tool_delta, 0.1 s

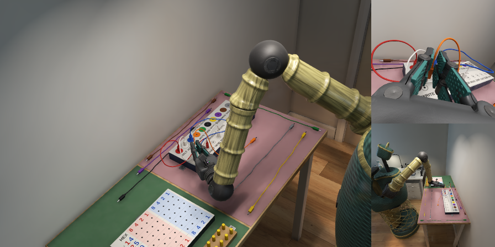R -59 1146 1191, -36 2 93, 93 0 36, 10. Base. Camera 1270, -6 65 76, 100 9 0

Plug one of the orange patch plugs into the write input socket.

R491501511500499500490 B500500500
